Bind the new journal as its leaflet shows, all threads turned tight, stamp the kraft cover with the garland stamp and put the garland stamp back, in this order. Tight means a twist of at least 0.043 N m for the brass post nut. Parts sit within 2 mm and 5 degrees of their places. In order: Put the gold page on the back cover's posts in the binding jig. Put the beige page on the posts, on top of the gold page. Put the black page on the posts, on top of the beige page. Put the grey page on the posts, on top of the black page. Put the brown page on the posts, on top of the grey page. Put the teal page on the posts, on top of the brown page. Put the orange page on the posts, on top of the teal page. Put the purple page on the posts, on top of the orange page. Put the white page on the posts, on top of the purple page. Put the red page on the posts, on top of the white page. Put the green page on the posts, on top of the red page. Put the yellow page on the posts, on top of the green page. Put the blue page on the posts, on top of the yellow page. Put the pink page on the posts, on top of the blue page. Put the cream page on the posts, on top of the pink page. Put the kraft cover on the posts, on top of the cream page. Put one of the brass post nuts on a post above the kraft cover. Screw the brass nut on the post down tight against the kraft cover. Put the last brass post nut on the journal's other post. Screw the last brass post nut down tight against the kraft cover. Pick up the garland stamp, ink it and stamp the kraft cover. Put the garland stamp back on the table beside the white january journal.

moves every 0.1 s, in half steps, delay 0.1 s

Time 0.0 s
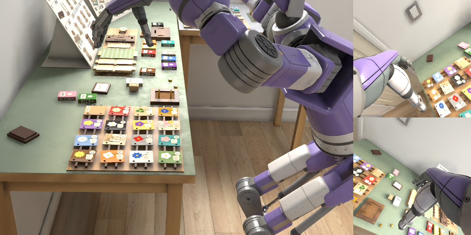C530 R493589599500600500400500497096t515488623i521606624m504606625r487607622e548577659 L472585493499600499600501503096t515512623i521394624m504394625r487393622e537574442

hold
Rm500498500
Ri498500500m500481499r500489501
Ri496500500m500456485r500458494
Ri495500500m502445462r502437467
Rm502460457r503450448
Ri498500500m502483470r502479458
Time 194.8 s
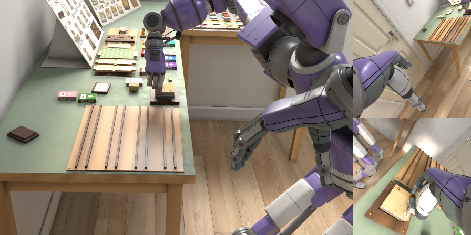C530 R489657576500600500506500400002t517534606i519558608m507545563r490542556e551582603 L541584373500600500590500457096t515512623i521394624m504394625r487393622e612588362

R500502502500516500500t502509495i502490494
R499502502500524500500t502511495i502489494
R499502502500524500500t502512494i502487493
R500502502500518500500t503513494i502487492
hold
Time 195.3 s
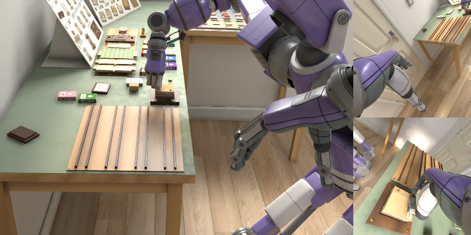C530 R489657576500600500490500401002t516535606i519558608m507545562r490543555e554579603 L541584373500600500590500457096t515512623i521394624m504394625r487393622e612588362

hold
R500502500
hold
hold
R502502500500508500500
R500502500500516500500
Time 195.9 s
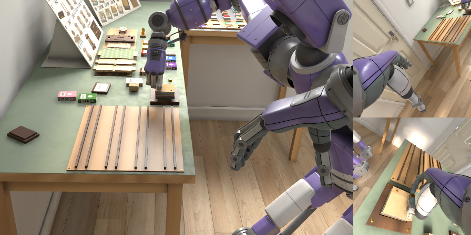C530 R489657576500600500487500401002t518535606i522558608m507545562r490543555e555579603 L541584373500600500590500457096t515512623i521394624m504394625r487393622e612588362

R500502500500518500500
R500502502500518500500
hold
R500502500
hold
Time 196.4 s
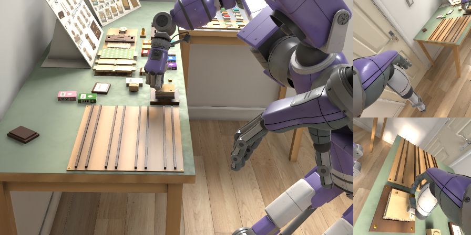C530 R489657576500600499475499403002t517535606i522558608m507545562r490543555e557577603 L541584373500600500590500457096t515512623i521394624m504394625r487393622e612588362

Rt504513493i499486491
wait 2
Rt502507497i499492495
Rt499500500i500499500
Rt500499500i500501500
Rt500498500i501502500
Rt501497500i501503500
Rt500497501i500503500
Rt500497500i500503500m500500501
R500500500500502500500t500499500i498503500m500499505r500498505
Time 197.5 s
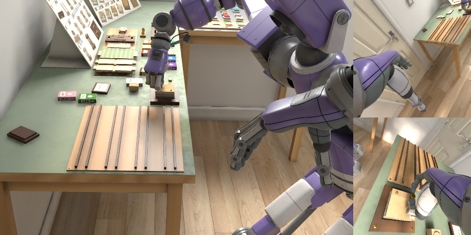C530 R489657576500600500476500403007t517531606i522562608m507545563r490543555e557577603 L541584373500600500590500457096t515512623i521394624m504394625r487393622e612588362

R500500500500494500500t501500500i497502500m500499506r500498507
R500500500500482500500t501500500m500500506r500498508
R500500500500472500500i498500500m500500506r500499505
R500500500502470500500i498500500m500499505r500500503
R500500500502468500500r500500502
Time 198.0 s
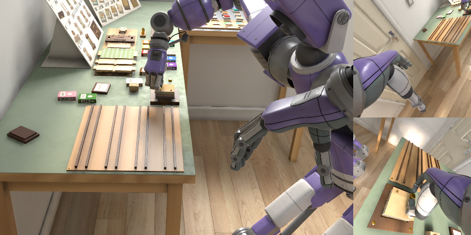C530 R489657576500600500489500401009t517530606i519564608m507544571r490540564e554580603 L541584373500600500590500457096t515512623i521394624m504394625r487393622e612588362

R500500500500468500500m500500502
R500500500500468500500
R500500500500468500500
R500500498500470498500
R500500500501470498500
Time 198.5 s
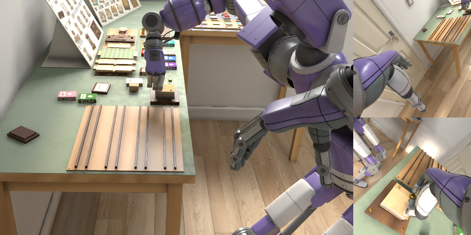C530 R489657576500600500517500401009t517530606i518564608m507544574r490540566e549584603 L541584373500600500590500457096t515512623i521394624m504394625r487393622e612588362

R500500500502476500500
R500500500500488500500
R500500500500496500500
hold
hold
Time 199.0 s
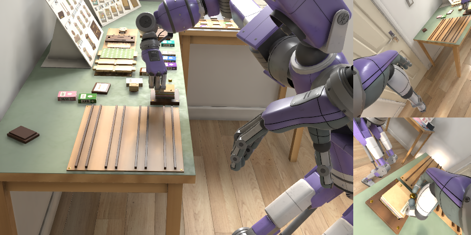C530 R489657576500600500530500405009t517530606i518564608m507544574r490540566e546585603 L541584373500600500590500457096t515512623i521394624m504394625r487393622e612588362

Rt500505500i501495499
hold
Ri501495500
Ri499500500
R500500500t500498499i500498499
Rt501502498i501495497m500500498r500500498
Rt501506496i502492495m500500497r500500497
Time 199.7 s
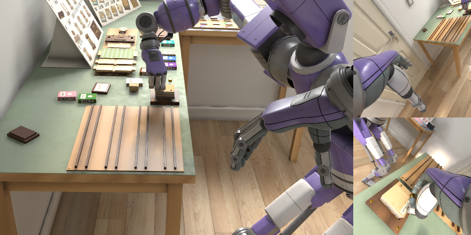C530 R489657576500600500530500405003t517534606i518560608m507544574r490540566e546585603 L541584373500600500590500457096t515512623i521394624m504394625r487393622e612588362

Ri502492496m500500497
Rt500508497i501491497m500500497r500500497
Rt500504499i500494498m500500497r500500497
Rt500503499i500495498m500500497
Rt501504498i501494497m500500497r500500497
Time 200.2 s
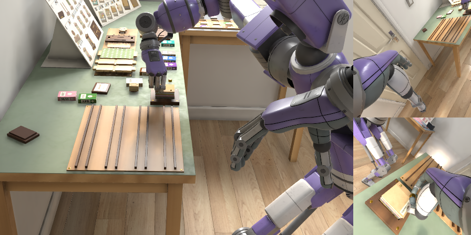C530 R489657576500600500530500405001t517535606i518559608m507544569r490540561e546585603 L541584373500600500590500457096t515512623i521394624m504394625r487393622e612588362

Ri501495497m500500497
Ri501494497m500500497r500501497
Rt501505497i502493496m500500497
Rt500504498i501494497m500500497
Rt500505497i501493496m500501498r500501499
